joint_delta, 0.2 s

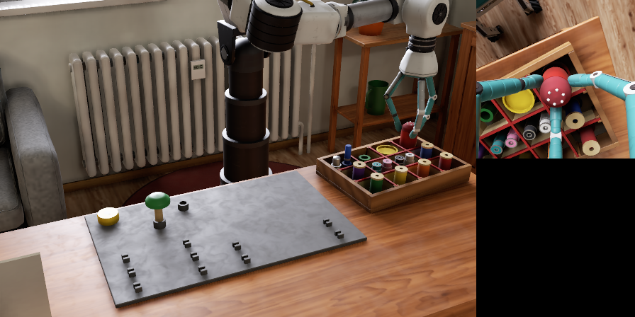R joints 74 -1 -93 95 73 -90 66, 462 188 915, 0 0 -100, 86 50 0, 34, tips 0 -23 199, 20 12 198, -20 12 199. Torso joints 439. Base. Camera 1405 -830 1534, -77 44 -46, 50 87 -1

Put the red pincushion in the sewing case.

R499500499501499501501485t500515496i480490493m521488492 B500500500
